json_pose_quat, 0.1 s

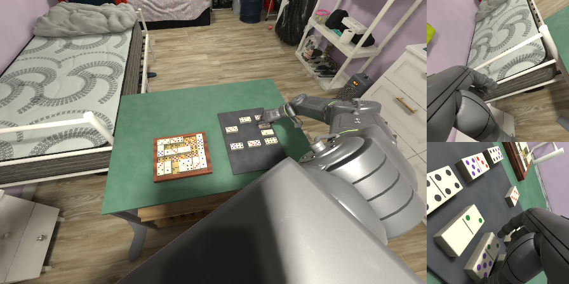R 408 -568 753, 34 -16 -93, 43 90 0, 43, tips 12 1 104, 13 77 105, 6 36 62, -8 33 55, -18 33 50. L 433 364 1135, 0 0 -100, -100 0 0, 81, tips 13 10 103, 18 -89 104, 3 -90 105, -11 -90 102, -24 -88 86. Base. Head -35 57. Camera 110 -40 1417, 45 -31 -84, -57 -82 0
{"right": {"position": [0.408, -0.568, 0.753], "rotation": [0.186, 0.215, 0.958, -0.042], "gripper": 0.043, "thumb": [0.012, 0.001, 0.104], "index": [0.013, 0.077, 0.105], "middle": [0.006, 0.036, 0.062], "ring": [-0.008, 0.033, 0.055], "little": [-0.018, 0.033, 0.050]}, "left": {"position": [0.433, 0.364, 1.135], "rotation": [0.001, 0.707, -0.707, -0.001], "gripper": 0.081, "thumb": [0.013, 0.010, 0.103], "index": [0.018, -0.089, 0.104], "middle": [0.003, -0.090, 0.105], "ring": [-0.011, -0.090, 0.102], "little": [-0.024, -0.088, 0.086]}, "base": [0.000, 0.000, 0.000], "head": [-0.605, 0.993]}

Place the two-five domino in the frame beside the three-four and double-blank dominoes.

{"right": {"position": [0.408, -0.568, 0.746], "rotation": [0.185, 0.217, 0.957, -0.042], "gripper": 0.036, "thumb": [0.012, 0.006, 0.104], "index": [0.013, 0.072, 0.105], "middle": [0.006, 0.037, 0.061], "ring": [-0.008, 0.034, 0.055]}, "left": {"rotation": [0.001, 0.707, -0.707, 0.000]}}
